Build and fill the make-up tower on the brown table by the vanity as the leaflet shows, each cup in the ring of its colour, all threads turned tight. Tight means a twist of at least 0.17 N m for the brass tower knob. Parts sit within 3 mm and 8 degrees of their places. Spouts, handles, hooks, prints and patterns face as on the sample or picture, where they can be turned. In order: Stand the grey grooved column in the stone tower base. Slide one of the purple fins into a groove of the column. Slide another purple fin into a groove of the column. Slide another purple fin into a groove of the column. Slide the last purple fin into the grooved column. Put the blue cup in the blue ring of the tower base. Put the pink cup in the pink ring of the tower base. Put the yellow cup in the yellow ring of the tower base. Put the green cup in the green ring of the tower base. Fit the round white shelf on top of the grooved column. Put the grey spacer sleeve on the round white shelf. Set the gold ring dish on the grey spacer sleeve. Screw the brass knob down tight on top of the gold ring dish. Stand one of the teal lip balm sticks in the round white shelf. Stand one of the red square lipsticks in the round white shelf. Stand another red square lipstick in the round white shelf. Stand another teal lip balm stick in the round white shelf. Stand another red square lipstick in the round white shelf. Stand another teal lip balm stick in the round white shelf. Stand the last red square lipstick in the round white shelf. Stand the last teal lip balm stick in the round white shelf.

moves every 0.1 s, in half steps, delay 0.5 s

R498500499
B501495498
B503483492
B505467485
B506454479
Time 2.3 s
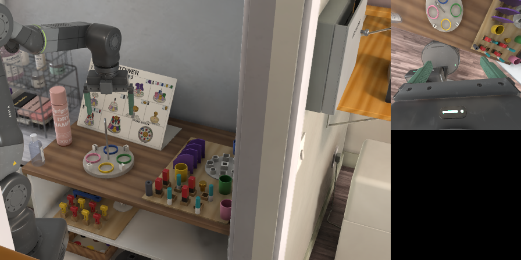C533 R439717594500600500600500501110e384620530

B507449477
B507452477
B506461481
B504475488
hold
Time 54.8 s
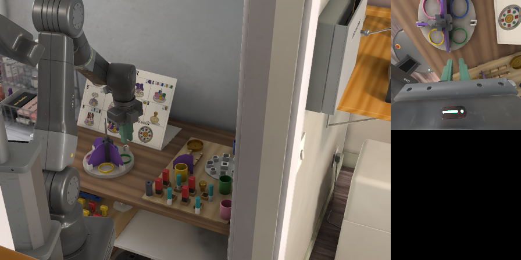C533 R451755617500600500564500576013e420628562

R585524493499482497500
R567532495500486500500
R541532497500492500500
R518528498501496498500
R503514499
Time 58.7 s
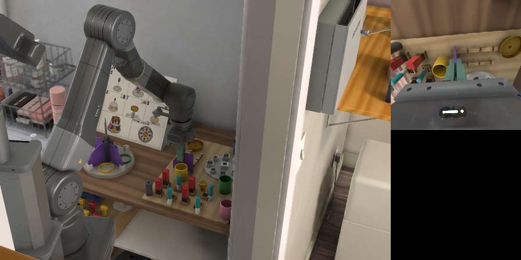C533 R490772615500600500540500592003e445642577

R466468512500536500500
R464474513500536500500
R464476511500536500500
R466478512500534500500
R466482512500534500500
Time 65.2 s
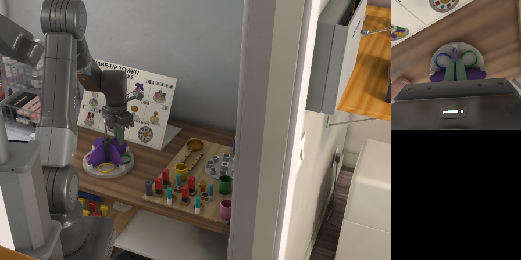C533 R437772636501600500569500428003e415639584

hold
R500486500
R501474498
R499466497
R501462498
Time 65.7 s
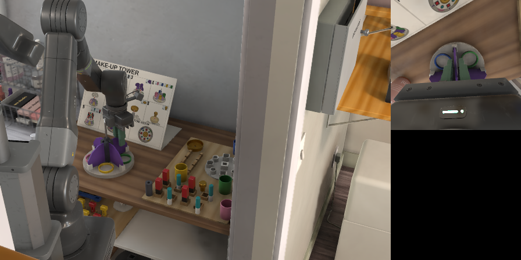C533 R437772636501600500569500428013e416639584

R509460499500502500500
R522460499500506500500
R549466500500512500500
R577474503500516500540
R594484503500520500500
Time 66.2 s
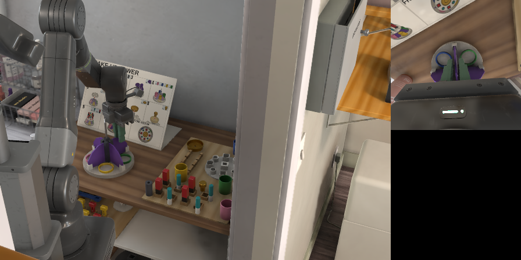C533 R437766636501600500569500428013e415636579

R599492502500522500500
R601498503500522500500
R601500503500520500500
R599502502500520500500
R599504502501522498500
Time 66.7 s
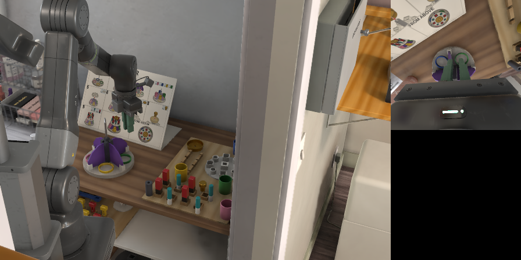C533 R451757636500600500562500421013e422635576

R601506503501522498500
R601506503501522498500
R601508503501522498500
R599508502500522500500
R599510502500522500500
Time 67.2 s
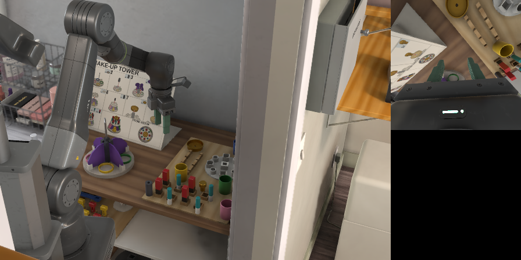C533 R476757637499600500546500411053e434640580

R598512504501520498500
R596516503501520498500
R594518503501522498500
R586524502501520498500
R571528501500516500500
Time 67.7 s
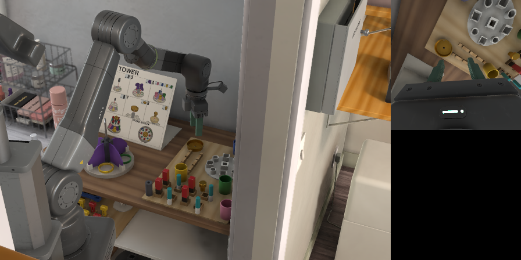C533 R508760639499600500524500403053e453652585

R546528501500510500500
R523524500501504498500
R506512500
hold
hold
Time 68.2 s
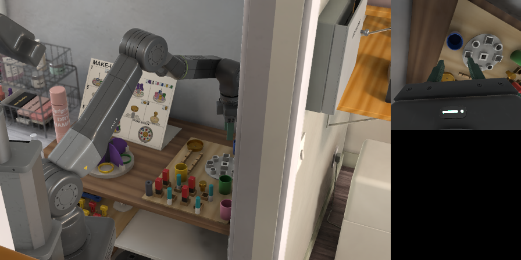C533 R532765640500600500506500400053e466664589

hold
hold
hold
hold
hold
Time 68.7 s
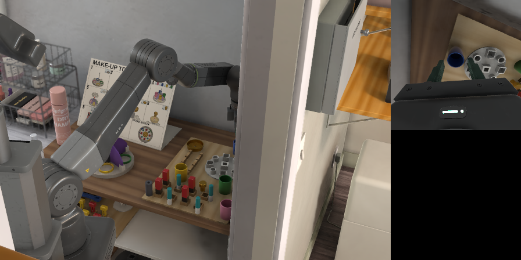C533 R539770640500600500501500400053e471671590

R496506499
R496514499500502500500
R498518499
R499516497
R499510497
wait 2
R498496499500500500484
hold
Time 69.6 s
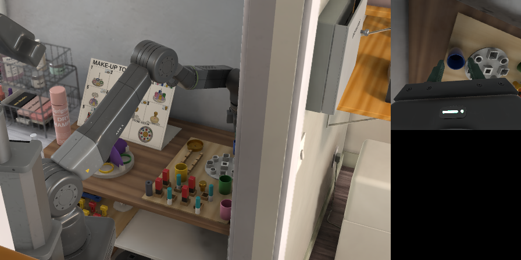C533 R538774640500600500501500400053e472673591

hold
hold
hold
hold
R497484497500500500496
R492466497
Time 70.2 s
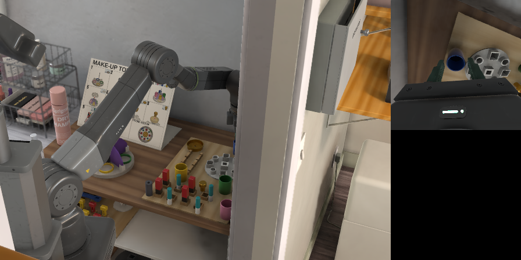C533 R538774640500600500501500400040e472673591

R471452499500508500500
R445448500500518500500
R422450501500526500500
R405456499500532500500
R397464499500534500500
R397468499500536500500
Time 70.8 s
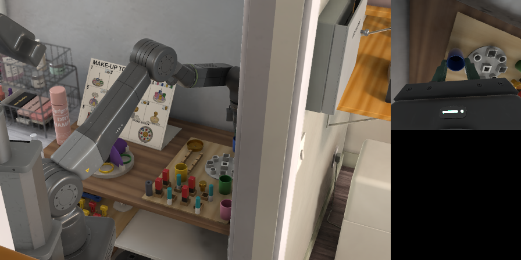C533 R536769640500600500498500400039e469668590

R397472499500536500500
R395474498500536500500
R394478500502536501500
R394478500501536503500
R394480500499536502500
